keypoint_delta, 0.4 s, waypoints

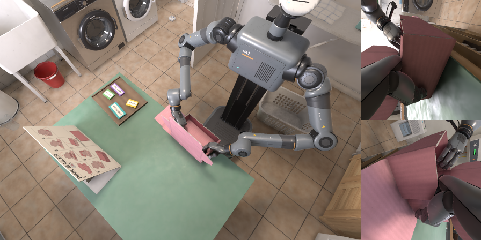R -36 1102 448, -40 80 -44, 73 -1 -69, 0, tips 14 38 123, 24 51 125, 6 53 124, -13 53 121. L 141 1088 282, -52 72 -45, 70 6 -71, 4, tips 16 -40 123, 25 -60 124, 6 -61 124, -14 -62 121. Base. Camera 1124, -1 91 42, 100 1 0

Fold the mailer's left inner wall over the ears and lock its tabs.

R497509499501502505500503504t505520492i499486494m500496498r500497499 L504501497493499503500499497t503481492i499507498m500505498r500502500
